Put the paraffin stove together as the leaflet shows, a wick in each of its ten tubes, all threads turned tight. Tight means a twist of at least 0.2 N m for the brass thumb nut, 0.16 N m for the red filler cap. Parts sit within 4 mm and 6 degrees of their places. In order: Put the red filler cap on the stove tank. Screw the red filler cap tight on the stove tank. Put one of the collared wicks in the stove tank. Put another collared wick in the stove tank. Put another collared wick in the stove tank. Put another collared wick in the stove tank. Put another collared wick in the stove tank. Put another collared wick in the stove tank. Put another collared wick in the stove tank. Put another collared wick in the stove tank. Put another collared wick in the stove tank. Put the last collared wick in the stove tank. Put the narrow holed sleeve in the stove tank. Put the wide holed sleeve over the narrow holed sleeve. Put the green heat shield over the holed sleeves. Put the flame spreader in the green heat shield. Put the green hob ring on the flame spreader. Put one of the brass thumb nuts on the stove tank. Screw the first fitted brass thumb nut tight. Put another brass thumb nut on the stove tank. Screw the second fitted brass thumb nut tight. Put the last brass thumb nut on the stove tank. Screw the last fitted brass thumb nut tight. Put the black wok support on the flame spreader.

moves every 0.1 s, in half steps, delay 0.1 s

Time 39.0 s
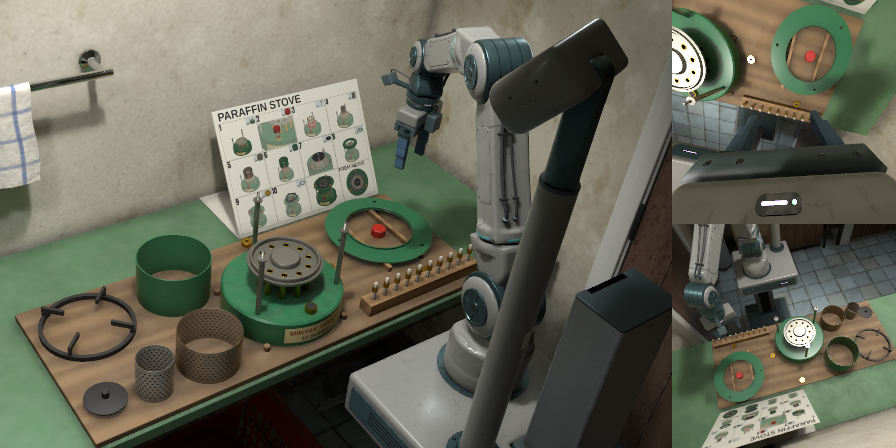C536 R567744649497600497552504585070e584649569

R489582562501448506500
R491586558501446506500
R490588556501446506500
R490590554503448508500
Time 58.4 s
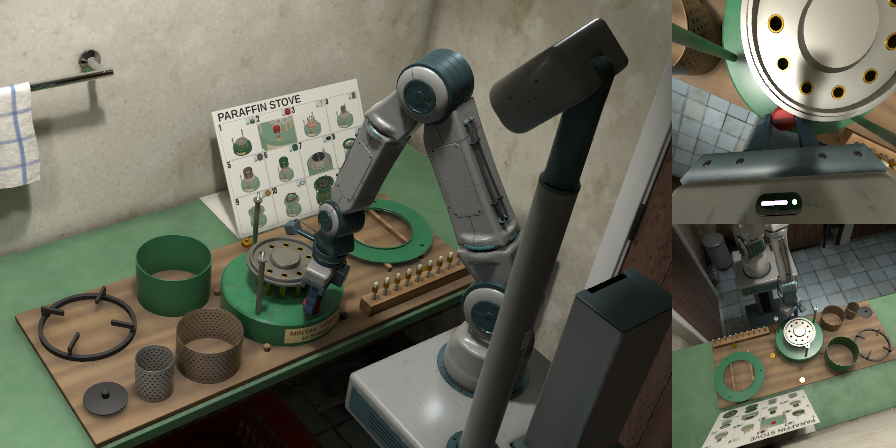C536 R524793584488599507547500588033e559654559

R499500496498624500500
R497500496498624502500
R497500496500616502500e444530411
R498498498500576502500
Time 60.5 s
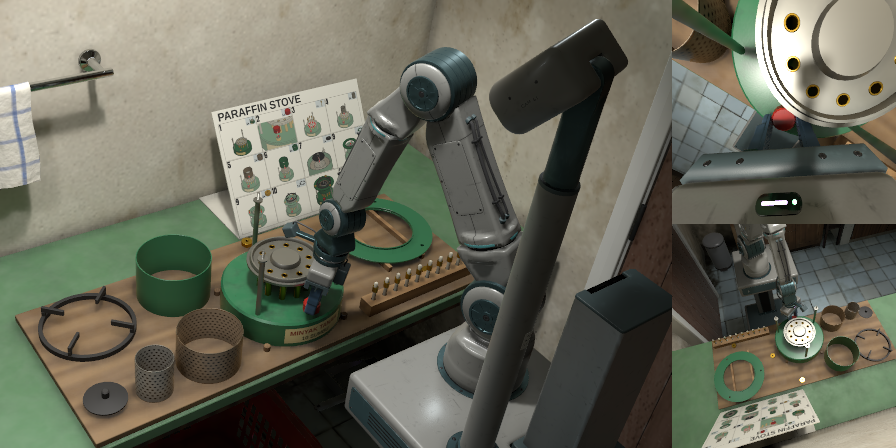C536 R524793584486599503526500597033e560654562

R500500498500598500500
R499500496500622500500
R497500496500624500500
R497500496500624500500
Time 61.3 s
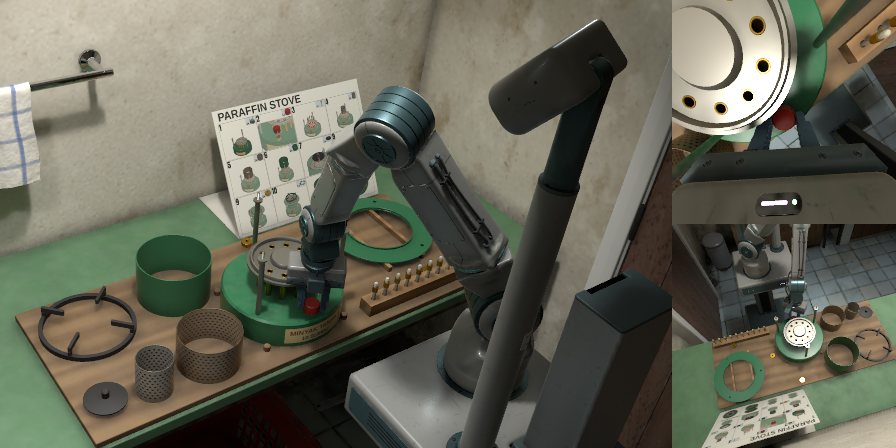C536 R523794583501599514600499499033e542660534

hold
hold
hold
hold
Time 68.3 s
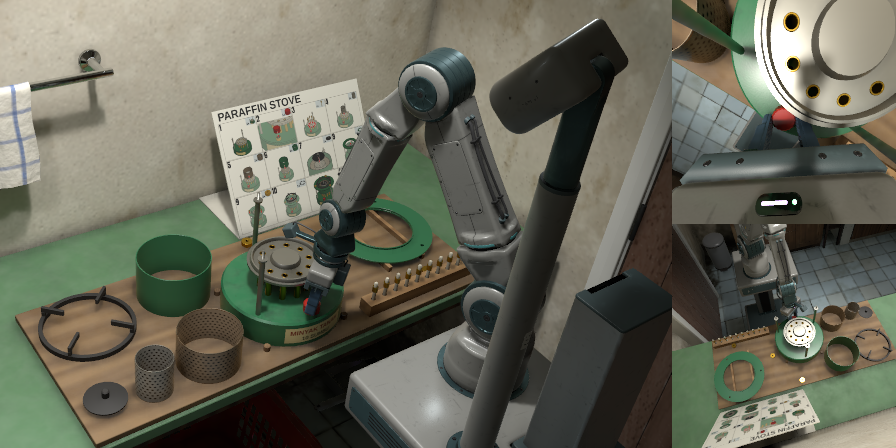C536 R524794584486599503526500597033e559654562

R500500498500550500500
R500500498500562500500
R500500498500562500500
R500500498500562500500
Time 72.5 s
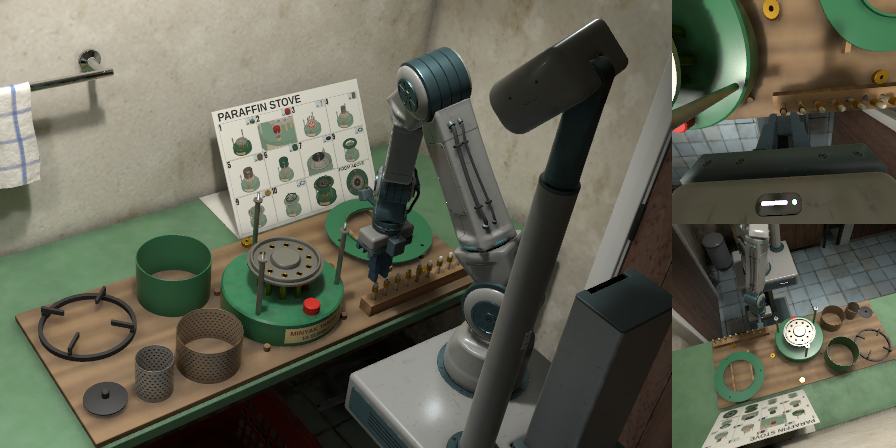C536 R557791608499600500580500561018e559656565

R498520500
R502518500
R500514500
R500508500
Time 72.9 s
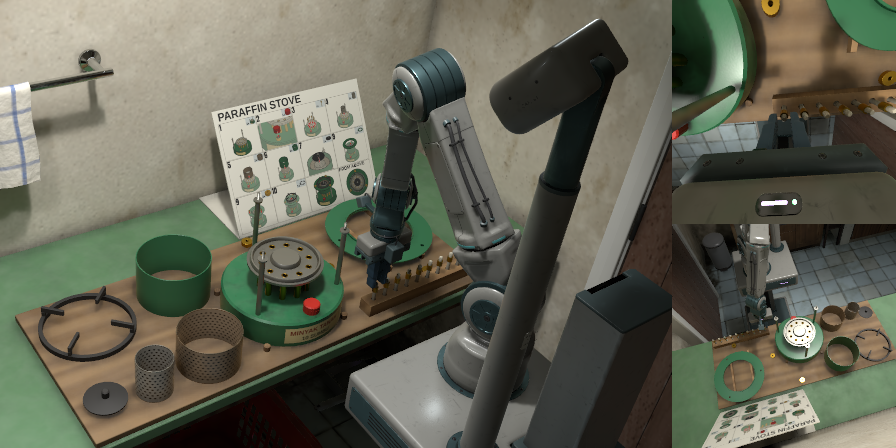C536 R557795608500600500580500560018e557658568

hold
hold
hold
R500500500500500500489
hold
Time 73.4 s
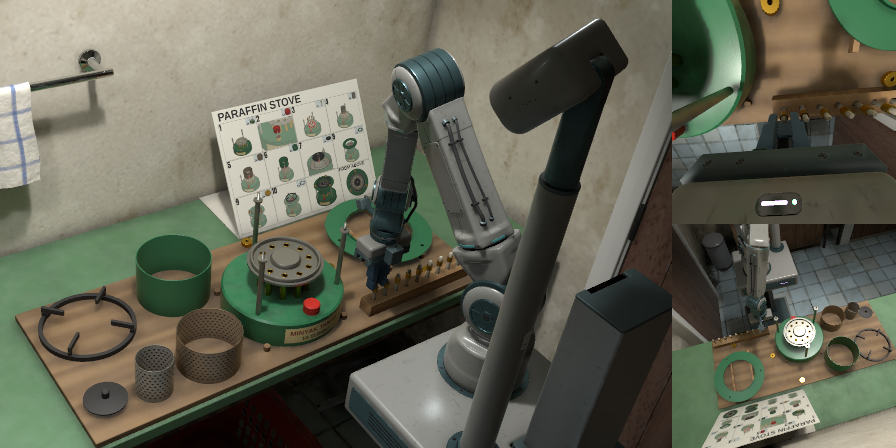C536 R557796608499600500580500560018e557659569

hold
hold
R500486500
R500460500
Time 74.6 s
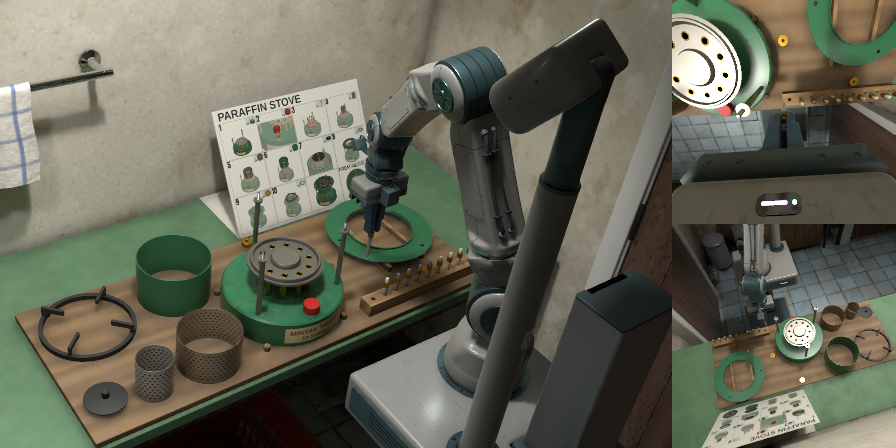C536 R548761612500600500580500561007e569647548

R415440527
R408448522
R403456515
R400466507
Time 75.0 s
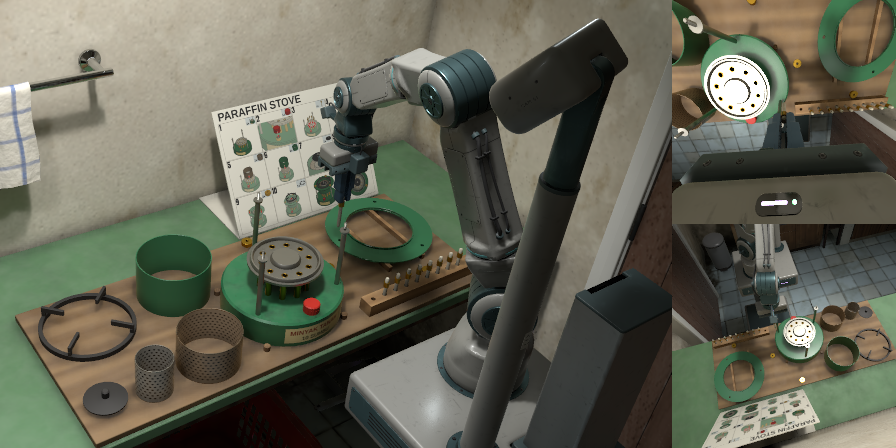C536 R531749617500600500580500561007e565648547

R396478497e445526498
R395492489e441530497
R405518484
R423548483
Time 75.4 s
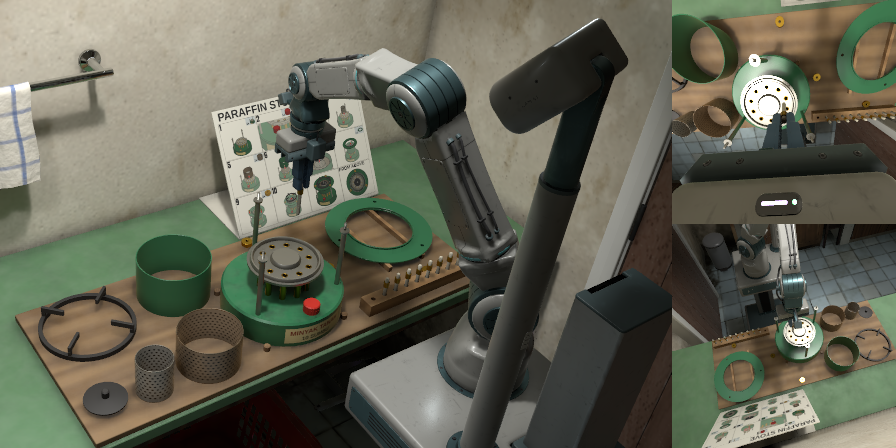C536 R509745616500600500579500561007e554653547

R450568489
R477572495
R496556499
R502532500
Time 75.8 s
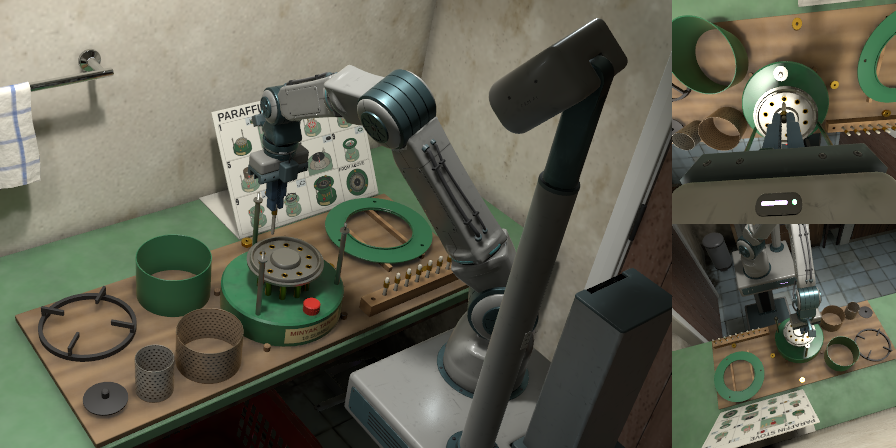C536 R500759614500600500580500561007e544660548

R502514500
hold
hold
R500500500
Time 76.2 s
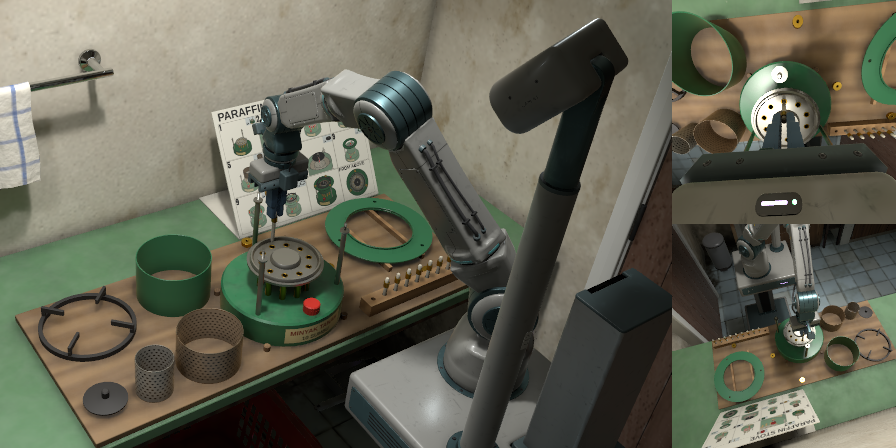C536 R500762614500600500580500561007e543661549

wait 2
R502508500
R502516500
R502522500
R500522500
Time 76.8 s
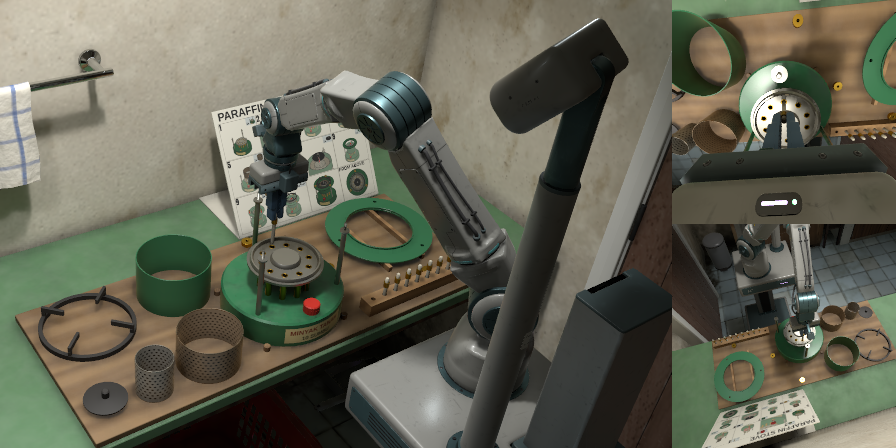C536 R501764614500600500580500561007e542662550

R500530500
R500538498e480518503
R500544498
R500544498
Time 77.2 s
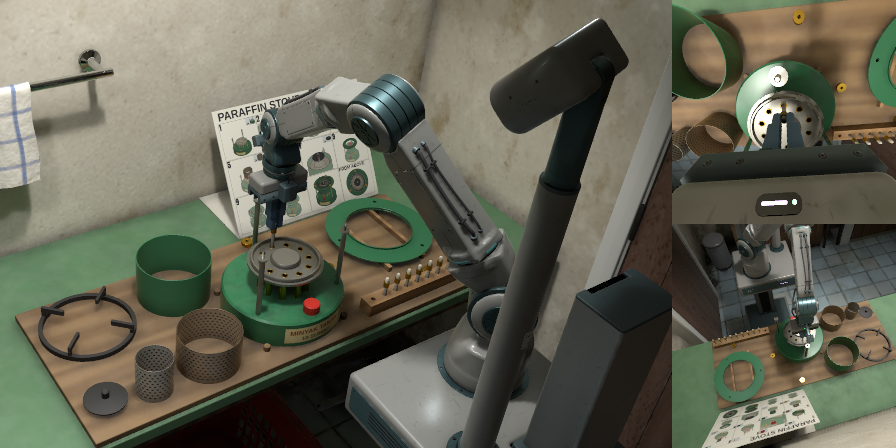C536 R501770614500600500580500561007e540664551

R500536502
R500524502
R500512500
hold
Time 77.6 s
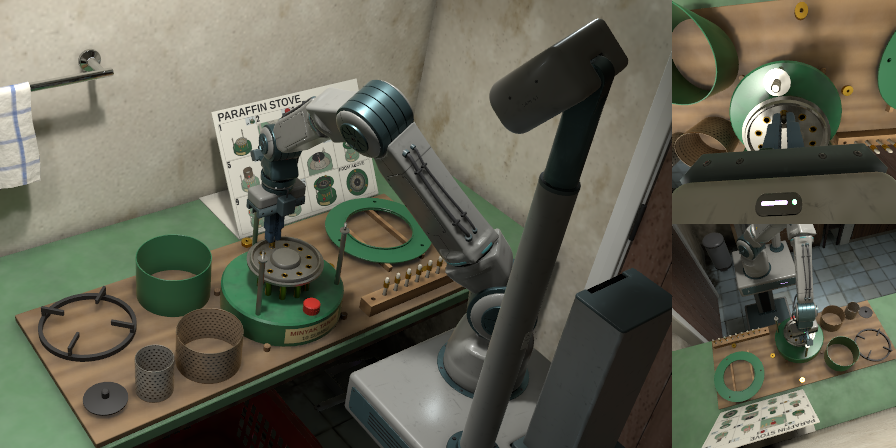C536 R500778614500600500580500561007e536668552

hold
hold
R500498500500500500511
hold
hold
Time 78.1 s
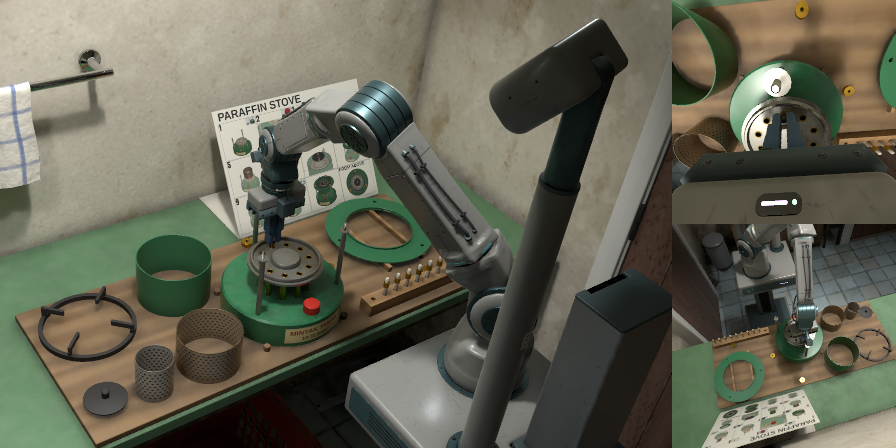C536 R500778614500600500580500561009e536668552

hold
R502488500
R504466501
R519446507
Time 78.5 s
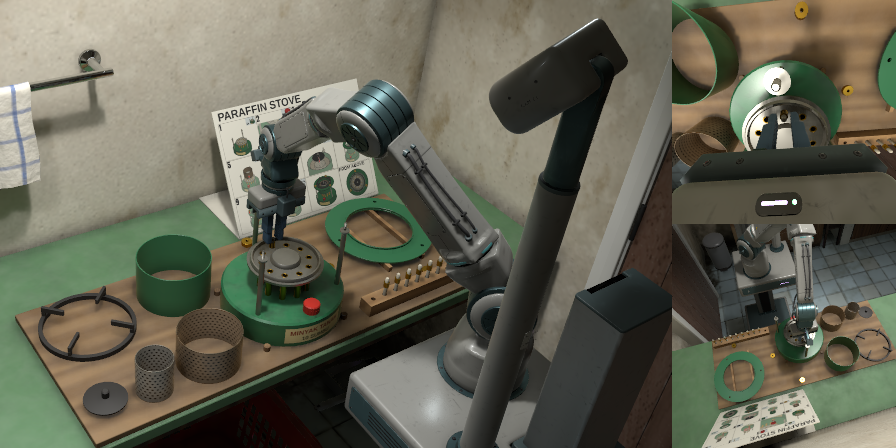C536 R501776614500600500580500561018e537667552

R547438515
R574446521
R595464524
R602486521e546470507
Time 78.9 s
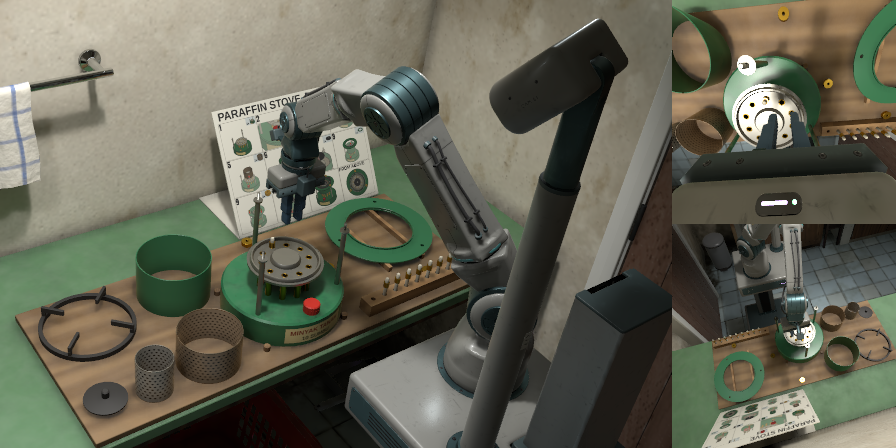C536 R512765617499600500580500561018e545660551

R603500513e541476506
R604512505
R603520499
R602530493
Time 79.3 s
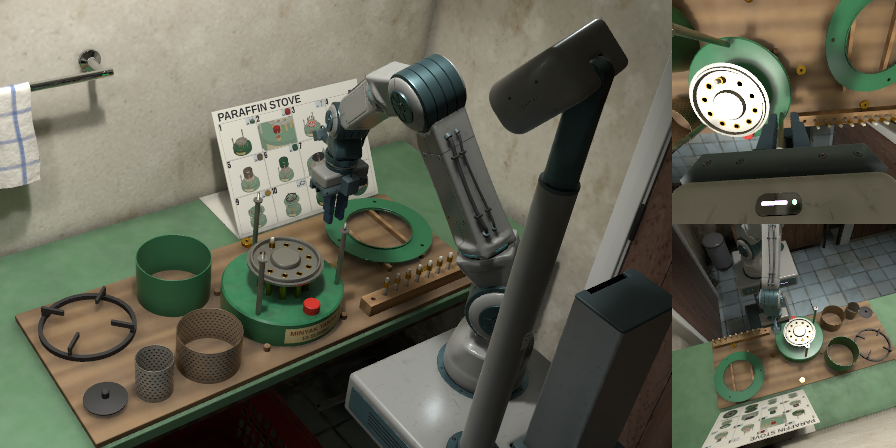C536 R533765619499600500580501561018e555654553

R595540486
R588550481
R582560478
R570570479
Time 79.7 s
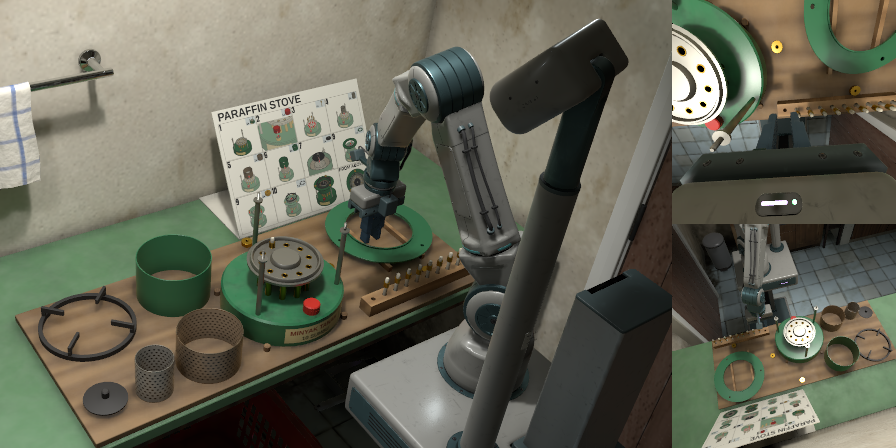C536 R553774616499600500580501561018e562652556

R554582482
R536582486e481532560
R519570493
R506548497
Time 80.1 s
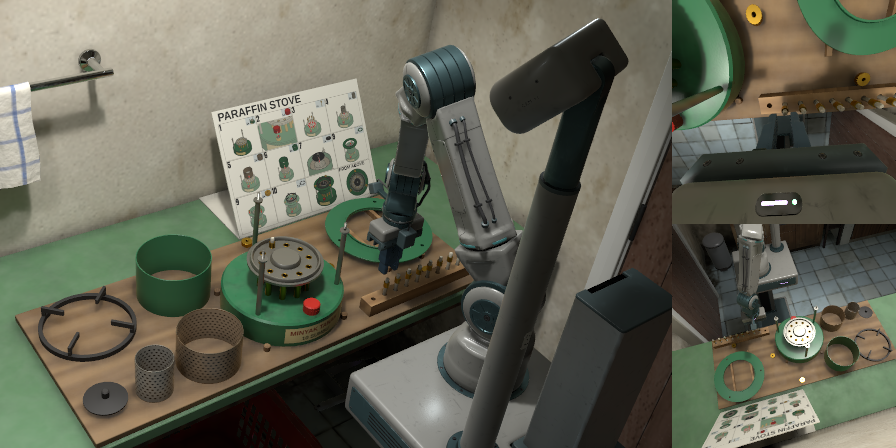C536 R563791613500600500580500561018e561656567

R500528500
R500512500
R500504500
hold
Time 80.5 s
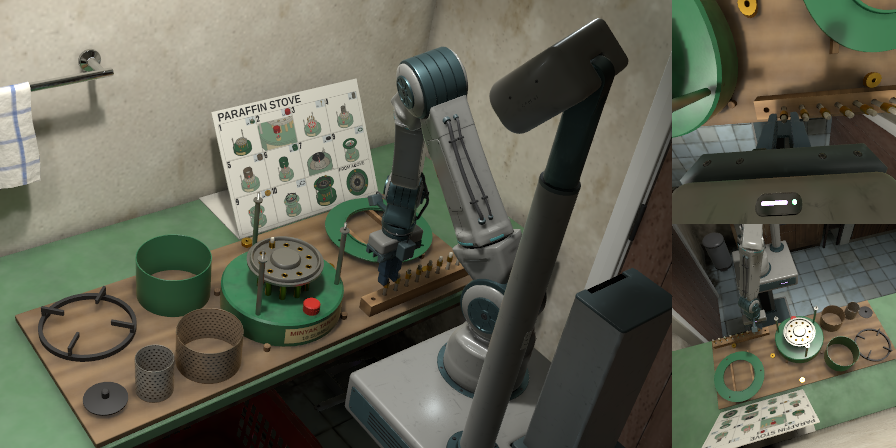C536 R563796613500600500580500561018e559659573

hold
hold
hold
R500500500500500500489
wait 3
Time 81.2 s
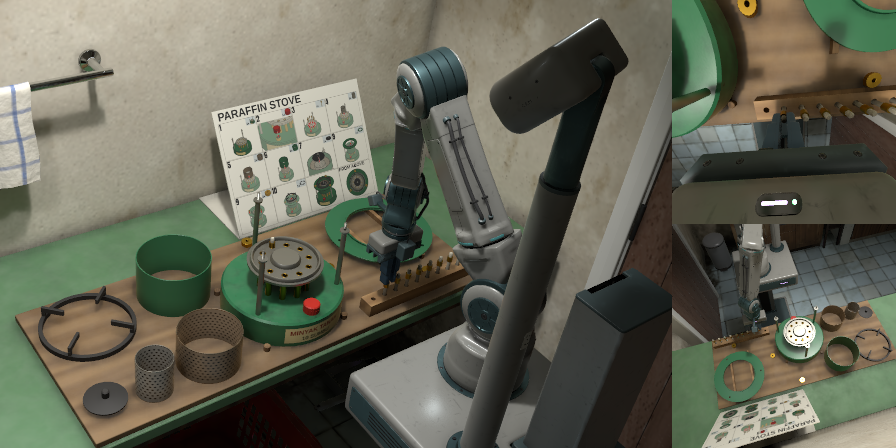C536 R563796613499600500580500561007e559659573

R500486500500500500497
R500458500
R494426503
R485404506
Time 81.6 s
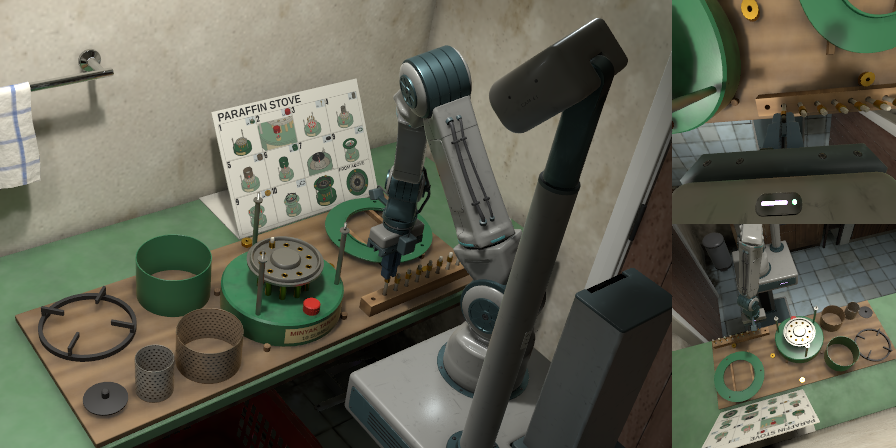C536 R563791613499600500580500561007e560657570

R468400515
R447410524
R426422529
R411432529
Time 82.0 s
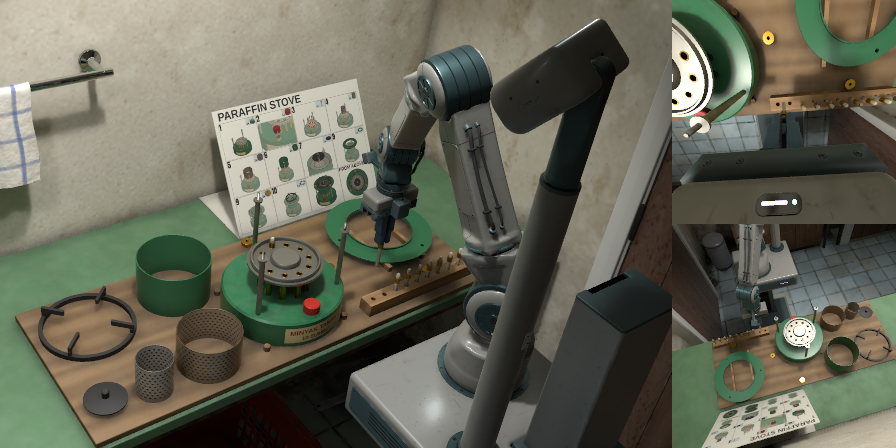C536 R555771617499600500580500561007e565650556

R404440522
R401448517e463514485
R396456508
R391462498
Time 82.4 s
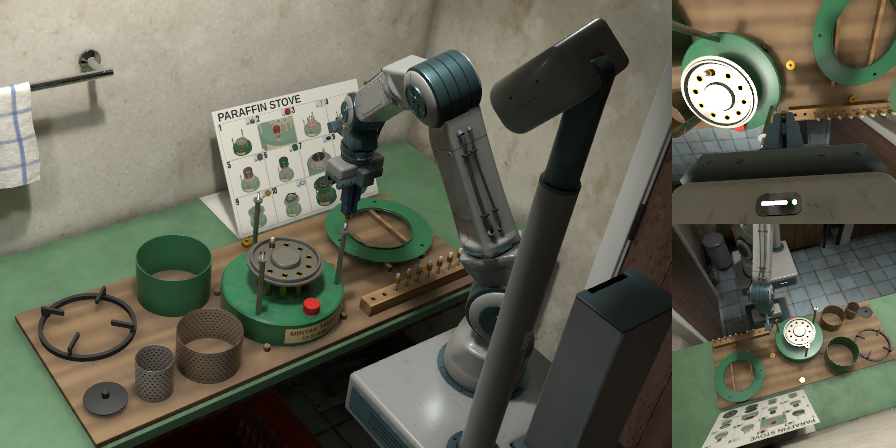C536 R535759621500600500580500560007e560651552

R391472488
R392486478
R412510477
R447538484
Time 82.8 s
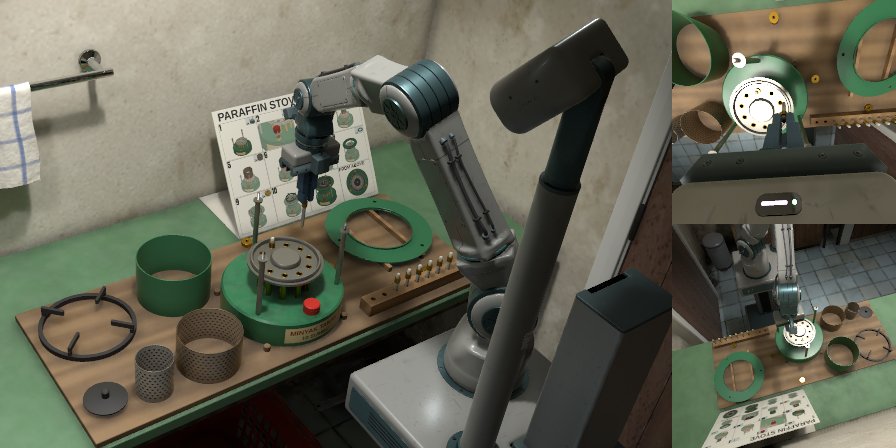C536 R512754618500600500579500561007e552655549

R479546495
R496532499
R500514500
R500506500
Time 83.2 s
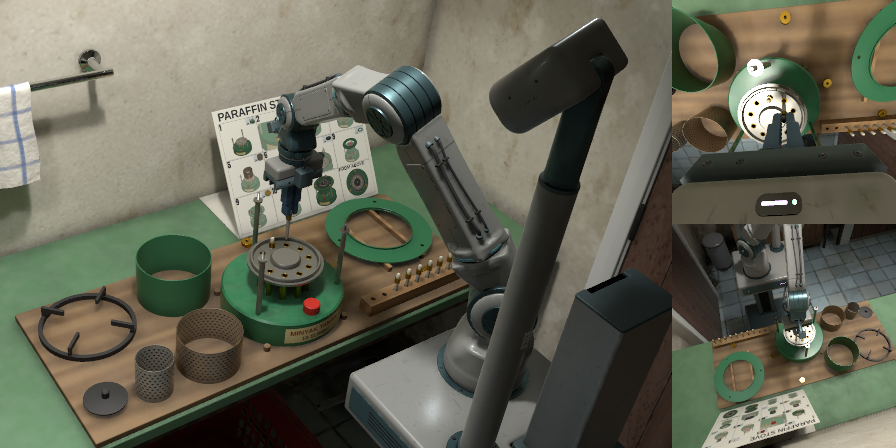C536 R508762616500600500580500561007e546659550

hold
hold
hold
hold
R502508500
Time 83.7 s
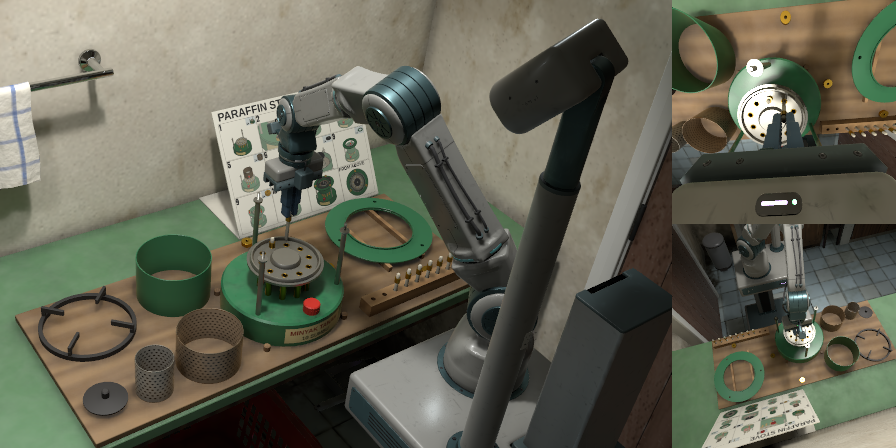C536 R508762616500600500580500561007e546659550

R502516500
R502522500
R500524500e486512502
R500530500e482514503
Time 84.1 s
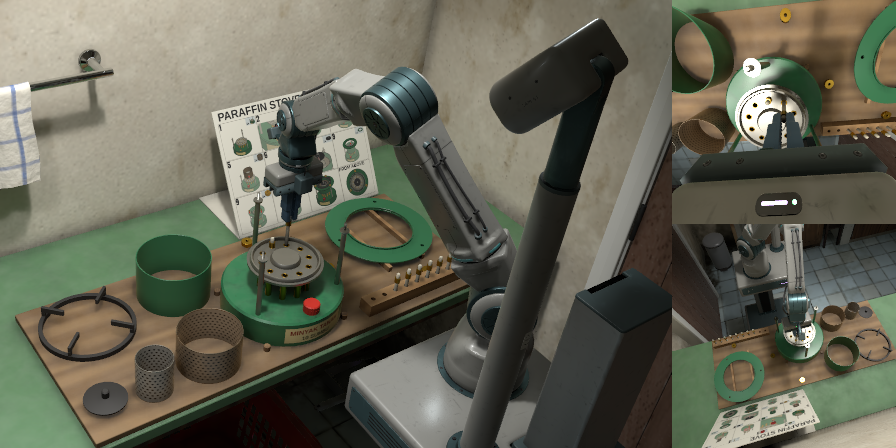C536 R508766616500600500580500561007e545660551

R500538500
R500544500
R500546500
R500536500
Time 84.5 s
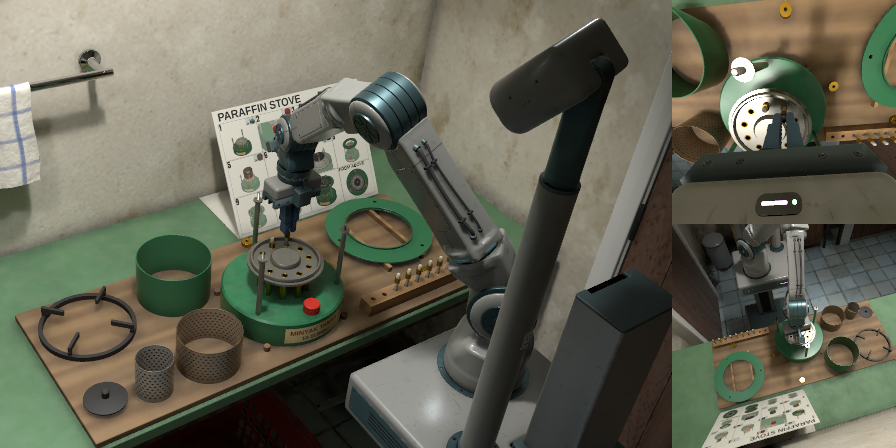C536 R508774616500600500580500560007e541663553

R502524500
R502510500
hold
hold
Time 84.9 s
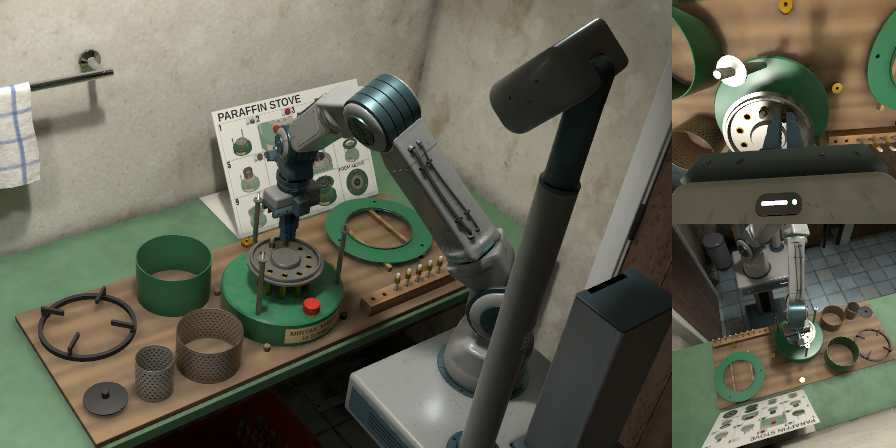C536 R508778616500600500580500561007e539665554

R500502500500500500512
hold
hold
hold
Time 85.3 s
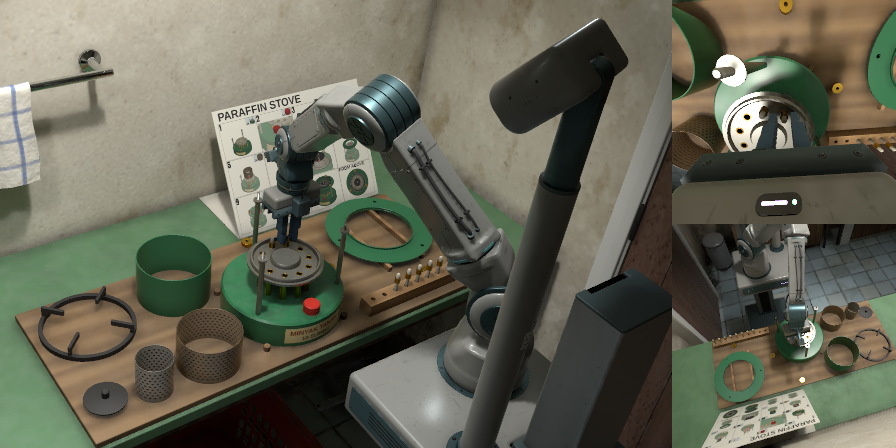C536 R508778616500600500580500561019e539666554

R500494500
R502474502
R511454504
R541448514
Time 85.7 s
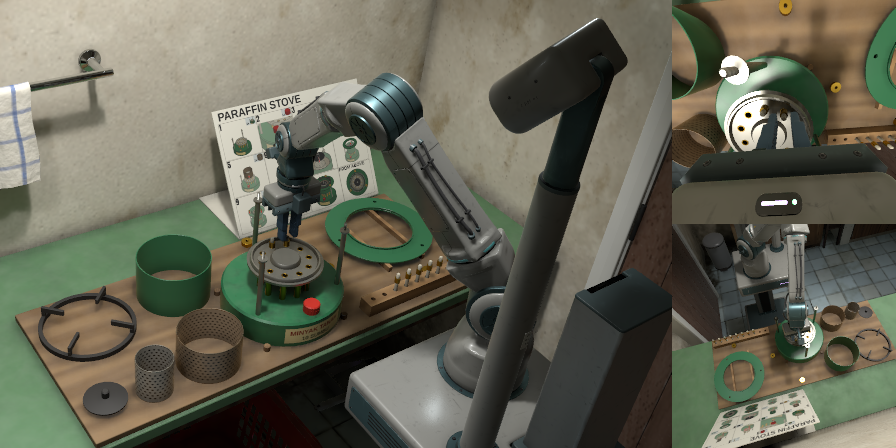C536 R508775616500600500580500561019e540665554

R572458524
R593480528e540476512
R601502525
R604520517498500498500
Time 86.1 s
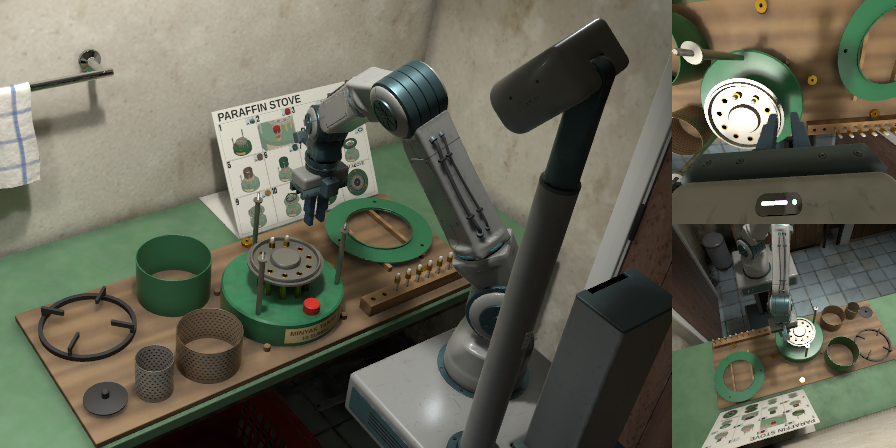C536 R523768621499600500580501561019e548658554

R605528513
R604536505
R600540495
R597546485
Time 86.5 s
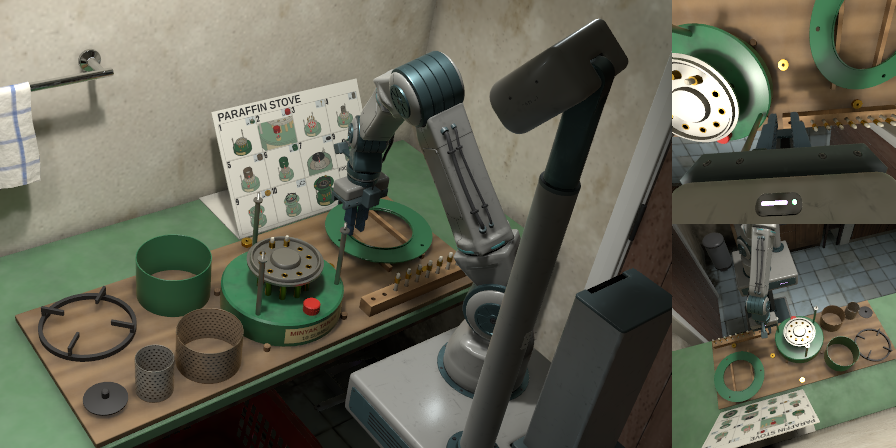C536 R545775623500600499580501561019e555656560

R594550482
R588558479e518506538
R578562478e513512545
R552560484
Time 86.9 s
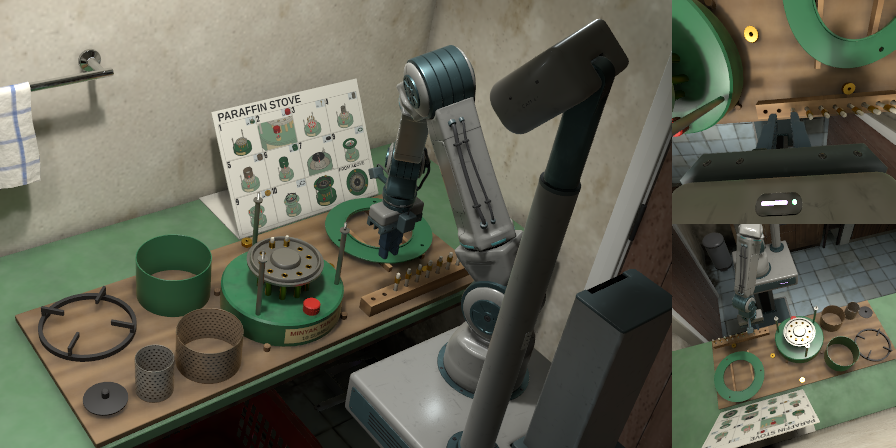C536 R564786619500600499580501561019e561656567

R527552492
R510538497
R502520500
R500508500
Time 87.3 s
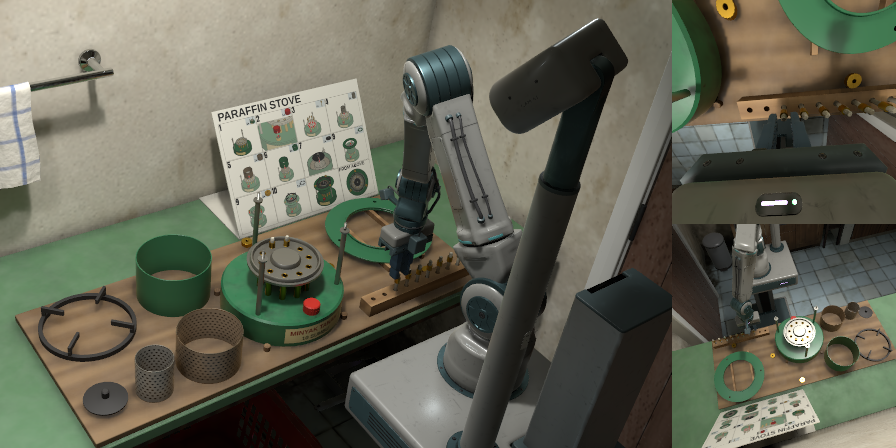C536 R569796618500600499580501560019e562660576

hold
hold
R500500500
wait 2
R500500500500500500489
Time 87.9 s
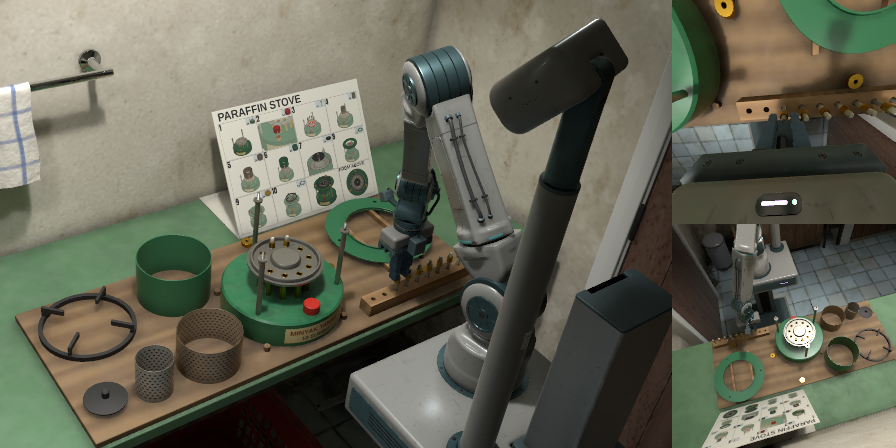C536 R569796617500600499580501561019e562660577

hold
hold
hold
R500486500500500500497
R500460500
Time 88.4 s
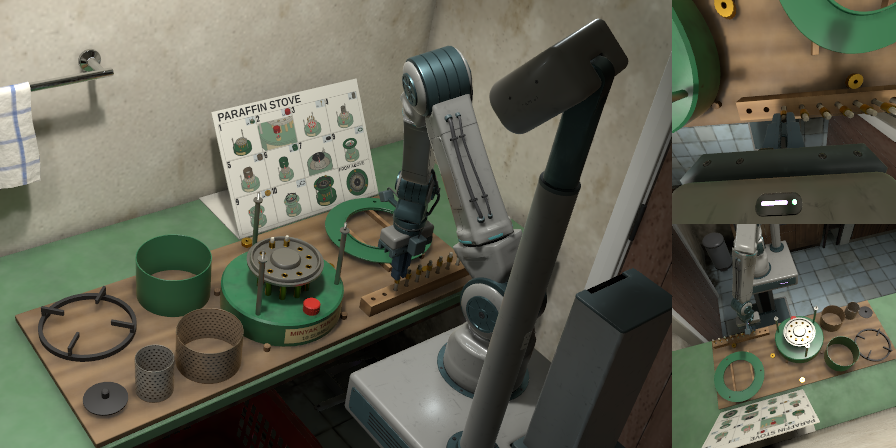C536 R569796617500600499580501561007e562660577

R494432501
R486414502
R466410505
R445418508
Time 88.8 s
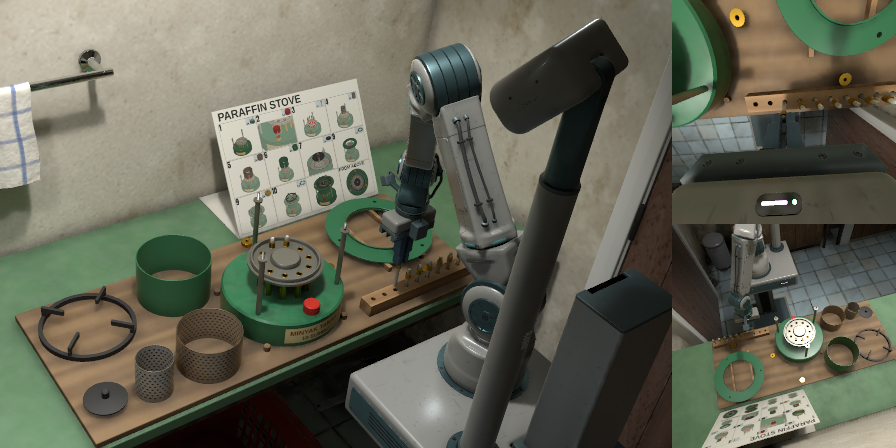C536 R568784618500600500580501561007e564654566

R425430509
R412440509
R406448506e477502469
R403454500e472506474
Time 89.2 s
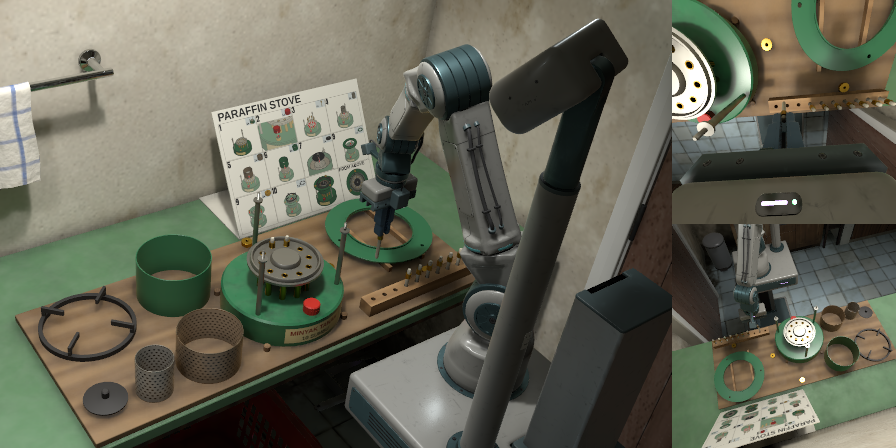C536 R554768619500600499580500561007e565650556

R400460497e472508476
R400464493e473508480
R399468487e471510482
R400470481e469512482
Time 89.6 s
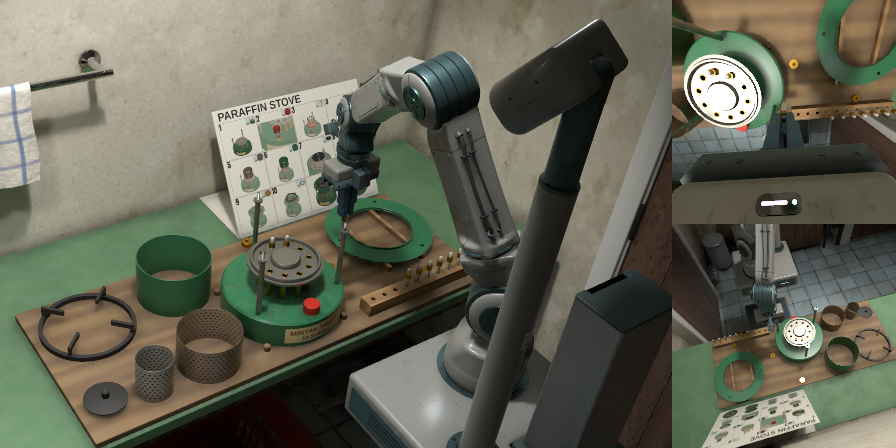C536 R533760619500600499580500561007e559652551

R399476475e467514481
R401480470500500502500e467516481
R400488466e463518481
R403500462
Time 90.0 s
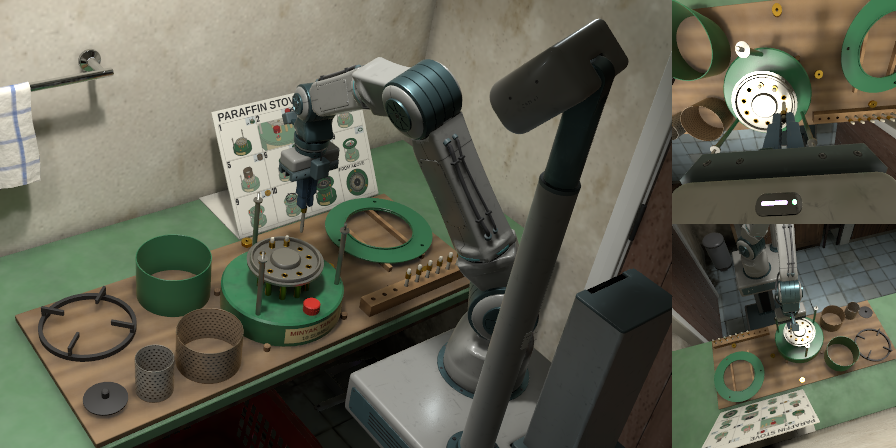C536 R512754614500600499580500561007e552655547

R422518467
R455540481
R483544492
R498530500
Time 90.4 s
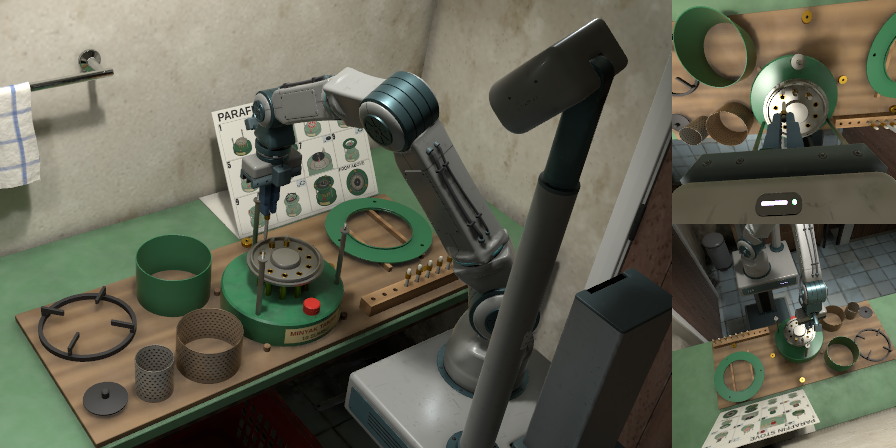C536 R496758607500600499579500561007e544660545

R502514500
hold
R500502500
hold
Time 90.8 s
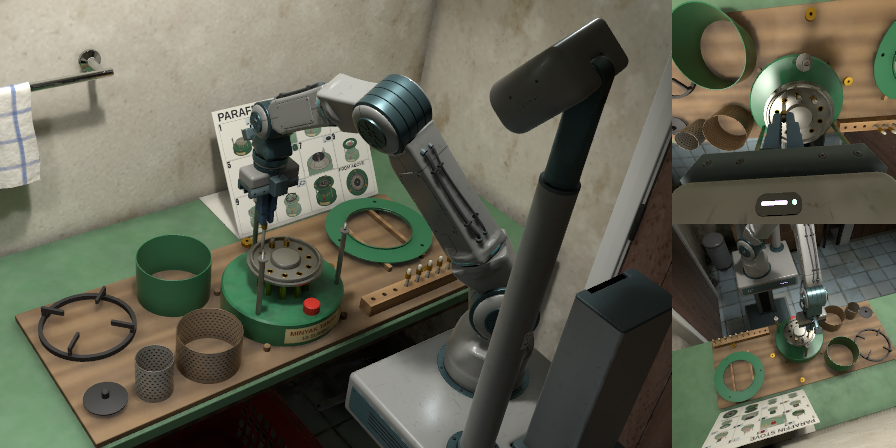C536 R496762607500600499579501561007e542661546

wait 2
R502508502
R502516500
R502522500
R500524500
